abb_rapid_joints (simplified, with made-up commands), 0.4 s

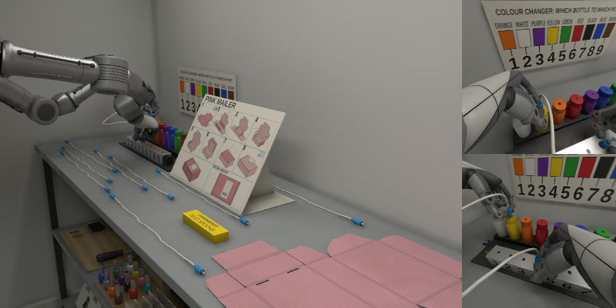R joints 77 20 -86 62 -124 31 -90, 721 144 908, -2 54 -84, 100 0 -2, 3, tips 17 37 122, 19 65 123, 7 49 67, -11 47 60. L joints 46 12 16 70 32 -79 9, 811 261 965, 0 -53 -85, -100 0 0, 3, tips 17 -37 122, 19 -65 123, 7 -49 67, -11 -47 61. Torso joints 790. Base. Camera 27 -1536 1361, 53 80 -28, 83 -55 -1
T_ROB_R: MoveAbsJ [77.2,20.2,-86.3,61.8,-124.3,30.8,-90.3], v10, fine, tool0;
T_ROB_R: g_MoveTo 3.3;
T_ROB_R: Set_thumb [17.5,37.5,122.4];
T_ROB_R: Set_index [18.7,65.3,122.8];
T_ROB_R: Set_middle [7.0,48.6,67.4];
T_ROB_R: Set_ring [-10.8,46.7,60.5];
T_ROB_L: MoveAbsJ [45.9,12.5,15.7,69.9,32.5,-78.6,8.6], v10, fine, tool0;
T_ROB_L: g_MoveTo 3.2;
T_ROB_L: Set_thumb [17.5,-37.3,122.1];
T_ROB_L: Set_index [18.9,-64.9,123.2];
T_ROB_L: Set_middle [7.1,-48.5,67.4];
T_ROB_L: Set_ring [-10.8,-46.5,60.6];
Set_torso [790.4];
Set_base [0.0,0.0,0.0];

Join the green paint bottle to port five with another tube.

T_ROB_R: MoveAbsJ [77.5,20.7,-86.2,62.5,-124.1,31.1,-90.3], v10, fine, tool0;
T_ROB_R: g_MoveTo 11.2;
T_ROB_R: Set_thumb [16.5,30.8,121.9];
T_ROB_R: Set_index [17.8,69.8,123.8];
T_ROB_R: Set_middle [7.0,47.8,76.7];
T_ROB_R: Set_ring [-10.7,44.6,68.7];
T_ROB_L: MoveAbsJ [45.9,12.6,15.7,70.1,32.5,-78.9,8.7], v10, fine, tool0;
T_ROB_L: g_MoveTo 11.2;
T_ROB_L: Set_thumb [16.5,-30.6,122.2];
T_ROB_L: Set_index [18.0,-70.0,123.2];
T_ROB_L: Set_middle [7.1,-47.8,77.6];
T_ROB_L: Set_ring [-10.7,-43.0,69.5];
